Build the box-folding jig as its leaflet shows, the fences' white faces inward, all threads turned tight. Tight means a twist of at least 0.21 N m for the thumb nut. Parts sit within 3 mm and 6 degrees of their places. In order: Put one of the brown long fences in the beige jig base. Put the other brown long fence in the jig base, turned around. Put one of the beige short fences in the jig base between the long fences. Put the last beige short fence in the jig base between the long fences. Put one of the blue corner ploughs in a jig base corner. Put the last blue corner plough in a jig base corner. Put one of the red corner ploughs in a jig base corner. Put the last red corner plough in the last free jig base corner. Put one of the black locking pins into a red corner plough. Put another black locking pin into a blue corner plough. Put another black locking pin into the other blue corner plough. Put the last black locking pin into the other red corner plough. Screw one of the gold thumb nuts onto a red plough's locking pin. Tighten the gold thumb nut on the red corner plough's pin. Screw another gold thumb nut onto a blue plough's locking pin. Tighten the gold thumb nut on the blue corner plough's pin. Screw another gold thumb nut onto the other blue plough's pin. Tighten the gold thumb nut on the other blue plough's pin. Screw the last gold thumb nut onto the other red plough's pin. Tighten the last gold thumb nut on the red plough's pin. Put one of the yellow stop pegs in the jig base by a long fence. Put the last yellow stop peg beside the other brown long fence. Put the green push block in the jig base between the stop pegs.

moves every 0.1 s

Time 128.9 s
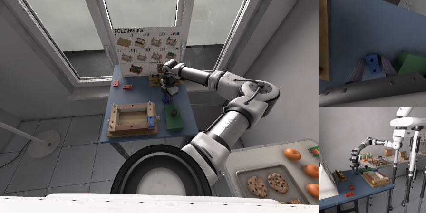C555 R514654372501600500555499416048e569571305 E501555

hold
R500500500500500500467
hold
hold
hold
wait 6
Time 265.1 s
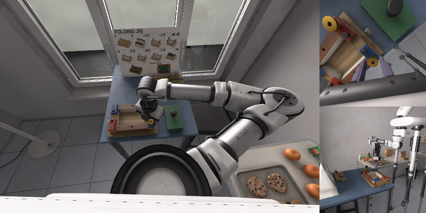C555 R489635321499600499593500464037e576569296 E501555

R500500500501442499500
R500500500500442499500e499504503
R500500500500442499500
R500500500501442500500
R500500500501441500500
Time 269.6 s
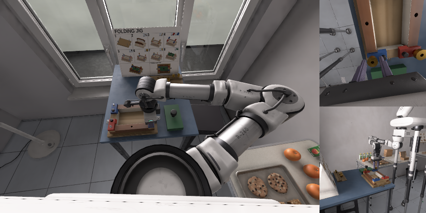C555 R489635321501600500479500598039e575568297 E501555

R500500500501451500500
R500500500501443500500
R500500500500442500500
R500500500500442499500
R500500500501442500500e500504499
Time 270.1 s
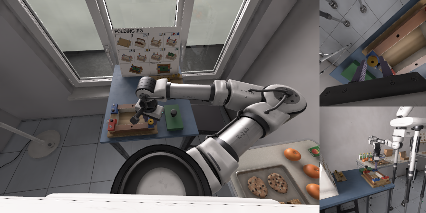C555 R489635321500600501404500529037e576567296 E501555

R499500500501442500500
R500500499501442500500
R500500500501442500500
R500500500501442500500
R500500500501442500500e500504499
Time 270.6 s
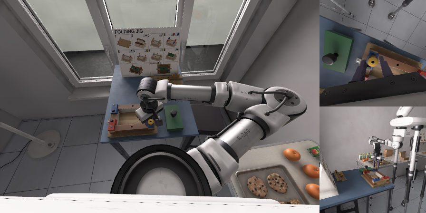C555 R489636321499600501431500428037e576568295 E501555

R500500500500442499500
R500500500500442499500
R500500500501442500500
R500500500501442500500
R500500500501442500500
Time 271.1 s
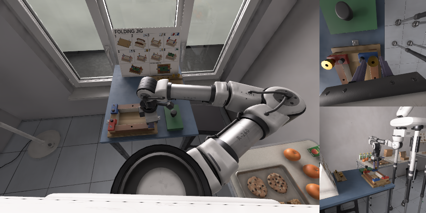C555 R489636321499600500533500406037e576568296 E501555

R500500500500442500500e501503500
R500500500500442500500
R500500500501442499500
R501500500501443499500
R501500500500442500500
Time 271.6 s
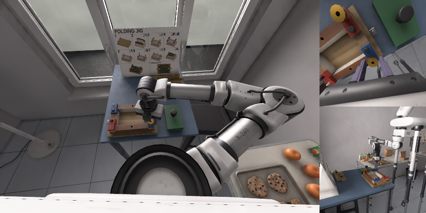C555 R489635321500600499599500485037e576568296 E501555

R500500500500442500500
R500500500501442500500
R500500500501442499500e500503502
R500500500501442499500
R500501500500446500500
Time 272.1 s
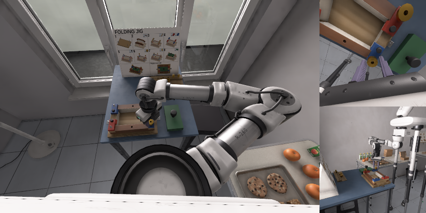C555 R489636321501600500558500581037e575570297 E501555

R500500500500466500500
hold
hold
R500500500500500500500
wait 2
R500500500500507500477
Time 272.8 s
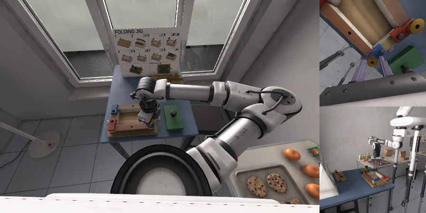C555 R489636321501600500542500591037e575569297 E501555

R500500500500517500500
R500500500500533500500
R500501500499549500500
R500500501500556500500e501502499
R500500501500558500500
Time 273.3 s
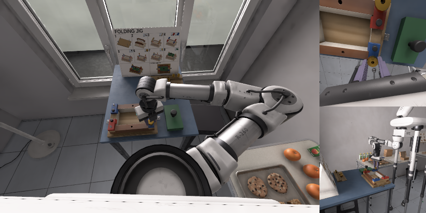C555 R489635320501600499594500534029e575568297 E501555

R500500501500558501500
R500500501500558501500
R500500501499557501500e501503498
R500500501499557501500
R500500501500558500500
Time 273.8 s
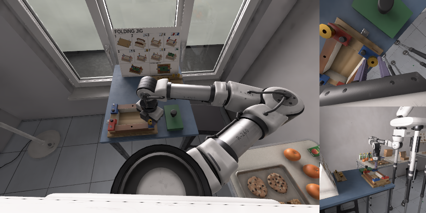C555 R489635320499600499574500432029e576569296 E501555

R500500501500558500500
R500500501500558500500e501502499
R500500501500558500500
R500500501499557500500
R500500501499557501500
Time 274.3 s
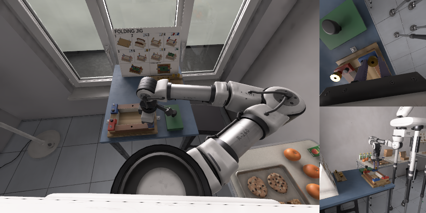C555 R489635321499600500475500403029e576568296 E501555

R500500501499558501500e502501498
R500500501499558500500
R500500501499557500500
R500500501500557500500e500501501
R500500501500558501500
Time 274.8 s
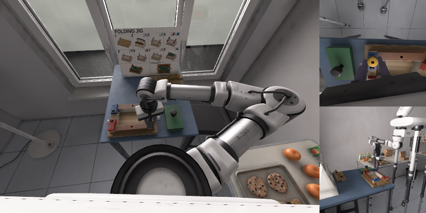C555 R489636321500600501403500478029e576568296 E501555

R500500501500558501500
R500500501500558501500
R500500501499557501500e500502500
R500500501499557501500
R500500501500558500500
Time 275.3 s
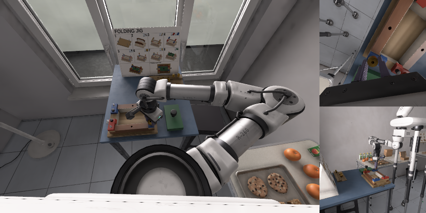C555 R489635321500600501435500576029e576568296 E501555

R500500501500558500500e498501502
R500500501500553500500
R500500501500533500500
R500500501500512500500
hold
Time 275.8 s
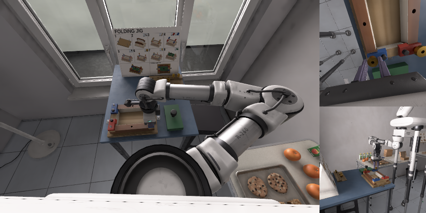C555 R489635321501600501492499600029e575568297 E501555

hold
R500500500500500500500
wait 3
R500500501500496500510
R500500501500488500508
R500500501500470500500
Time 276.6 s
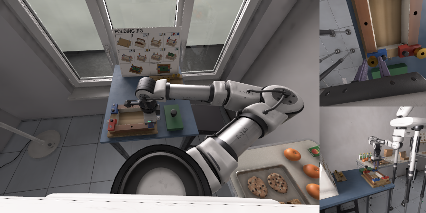C555 R489635321501600501484499599030e575568297 E501555

R500500501500452500500
R500500500500443500500
R500500500501442500500
R500500500501442500500
R500500500501442499500e502503499
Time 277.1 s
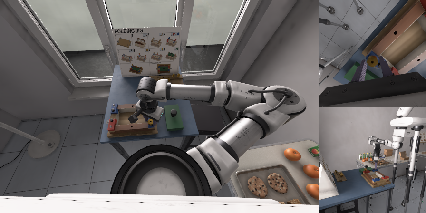C555 R489635321500600501408500539037e576567296 E501555

R500500500501442500500
R499500500500442500500
R500500500501442499500
R500500500501442500500
R500500499500442500500
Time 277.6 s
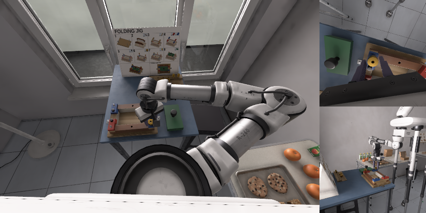C555 R489636321499600501423500436037e576568296 E501555

R500500500500442500500
R500500500501442500500e501504499
R500500500501442500500
R500500500501442500500
R500500500501442500500
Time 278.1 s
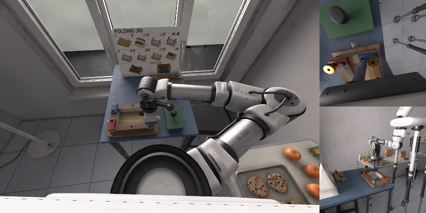C555 R489635321499600500522500402037e576568295 E501555

R500500500501442499500
R500500500501442499500
R500500500500442500500
R500500500500442500500e500505501
R500500500501442500500
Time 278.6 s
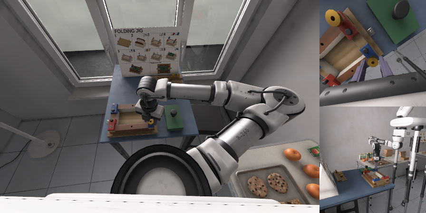C555 R489635321499600499597500475037e576569296 E501555

R500500500501442499500
R501500500501442499500
R500500500500442499500
R500500500500442500500
R500500500500446500500
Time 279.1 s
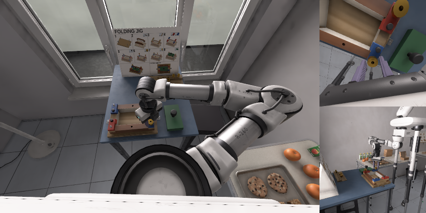C555 R489636321501600499566500575037e575568297 E501555

R500500500501467500500
R500500500501488500500
hold
hold
R500500500500507500477e500503500
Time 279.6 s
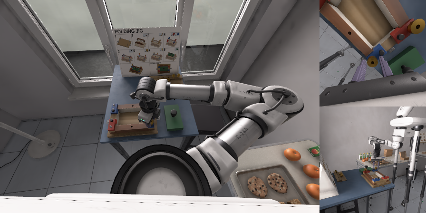C555 R489636321501600500541500591037e575568297 E501555

R500500500499517500500
R500500500499532500500
R500500500500546500500
R500500501500552500500e500503500
R500501501500553500500
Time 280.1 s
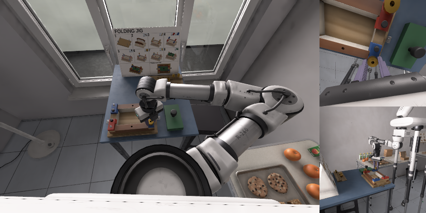C555 R489635321501600499588500547029e575569297 E501555

R500501501500553500500
R500501501499553501500
R500500501499554501500
R500500501500554500500
R500500501500554500500
